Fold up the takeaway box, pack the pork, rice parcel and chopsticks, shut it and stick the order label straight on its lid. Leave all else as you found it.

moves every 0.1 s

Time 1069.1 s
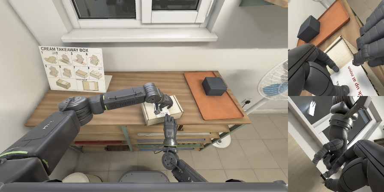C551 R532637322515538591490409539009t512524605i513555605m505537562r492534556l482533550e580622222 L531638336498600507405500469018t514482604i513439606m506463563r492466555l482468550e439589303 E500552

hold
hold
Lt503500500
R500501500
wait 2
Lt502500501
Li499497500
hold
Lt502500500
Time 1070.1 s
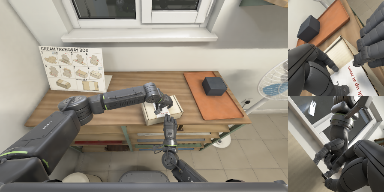C551 R532638322515538591490409539009t512524605i513555605m505537562r492534556l482533550e580622222 L531638336497600507405499469019t514482605i512437605m506463563r492466555l482468550e439589303 E500552

Li501501500
R499500502
R498500506 Lt501500500i501502500
R498498508
R498495507
R498493506 Li501503500
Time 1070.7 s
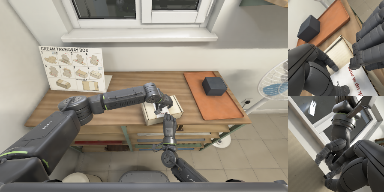C551 R531637324515538591490409540009t512524605i513555605m505537562r492534556l482533550e579623223 L531638336498600507405500469019t514483604i512437605m506463563r492466555l482468550e439589303 E500552

R498492505 Lt500500501
R498492505
R497493506t500501500 Li501503500
R497495507 Li500501500
Lt501501500i500499500
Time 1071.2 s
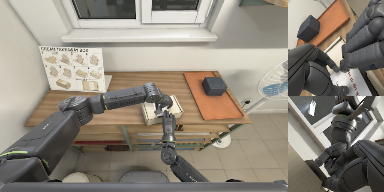C551 R530634326515538591490409540009t511524604i513555605m505537562r492534556l482533550e578623224 L531638336497600507405499469017t512482605i513440605m506463563r492466555l482468550e439589304 E500552

Rt503501500 Li499499500
Li499499500
hold
Rt504498501 Li499498500
Rt504497501 Lt503501500
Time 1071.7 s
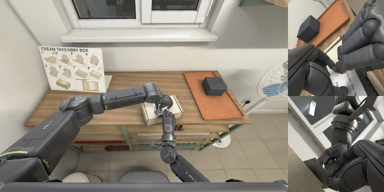C551 R530634327515538591490409540007t511526604i513555605m505537562r492534556l482533550e577623225 L531638336497600507405500469018t511482604i513440605m506463563r492466555l482468550e439589303 E500552

R499500502t504497501 Lt502495500i500504500
R498499504t504497501 Lt501495500
R497498505t504497501 L496501501500500499500
L493494502501500497500t501494500i500506500
L486489502503499492500t501494500i500501500
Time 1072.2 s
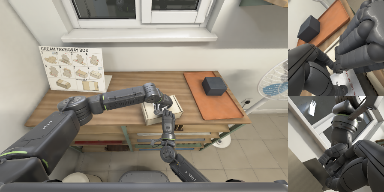C551 R529633328515538591490409540008t513525604i513555605m505537562r492534556l482533550e577624225 L530637337498600507405501469014t511479605i512442606m506463563r492466555l482468550e438589303 E500552

L477487501505499486500t501495500e461503489
R499499500 L469488499507499481500t501496500
R498498500499500499500 L465490498507499478500t501495500
R498498501498500499500 L463495496507499479500t500496500
R498499502497500499500t500500499 L461501491505499484500t500495500
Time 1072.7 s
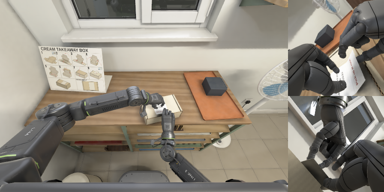C552 R529633328515539591490409540011t515523605i513555605m505537562r492534556l482533550e577624225 L520633336521597515408525469006t513472605i513442606m506463563r492466555l482468550e420592295 E500552

R498499502 L466507489503499490500t500495500
Rt500500499 L475514490t500495500
Rt500501500 L486514493t500495500
Rt500501500 L493511496500500499500i500502500
Rt499501500 Lt501496498i501507498m500500499
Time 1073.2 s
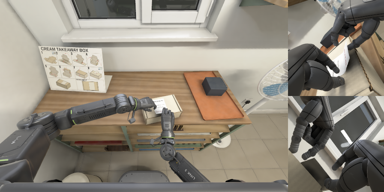C552 R529633329515540590489410542010t514523604i513555605m505537562r492534556l482533550e576624225 L511637334530594518411534469000t513465605i513442606m506463563r492466555l482468550e411594288 E500552

Rt499501500 Lt500498500i500503500m499500500
Li500504500
hold
Li500505500
Li501505500
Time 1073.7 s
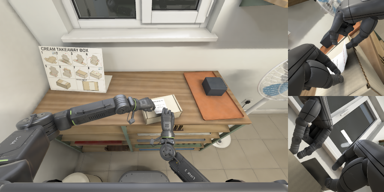C551 R529633329515540590489410542009t513524604i513555605m505537562r492534556l482533550e576624225 L511638333530594518411534469000t513461604i513448605m505464562r492466555l482468550e410594288 E500552

L501503500i501505500
R500500500498500500500t499500501 L501504500i501505500
R498500502496500499500 Li500506500
R497500503494501498500e489503494 Li501507499
R496500504492501498500 L501504500t500498499i501507498m501500500
